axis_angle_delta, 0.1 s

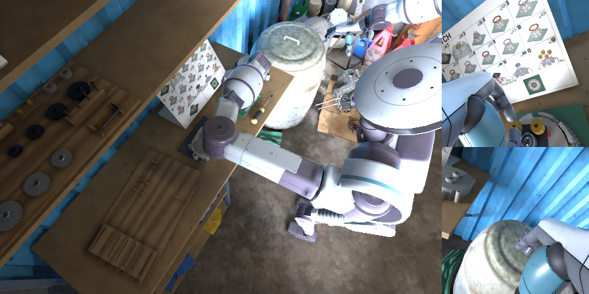R 298 -654 151, 0 0 -100, 94 -35 0, 119, tips 21 -14 152, 30 130 154, 6 130 155. L 696 -213 98, 0 2 -100, -97 -25 0, 4, tips 25 -41 133, 27 -75 135, 9 -55 87. Base. Camera 324 556 1185, 23 -37 -90, -89 -44 -5

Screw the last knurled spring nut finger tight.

right position: 0.1 0.0 0.0; rotation: -0.76 0.65 -0.06 0.1; thumb: 0.0 0.0 0.0
left position: 0.2 0.0 -0.1; rotation: -0.03 0.01 -1.00 27.7; gripper: 0.0; thumb: 0.0 -0.2 -0.1; index: 0.1 0.4 -0.1; middle: 0.0 0.0 0.0
base: 0.0 0.0 0.0
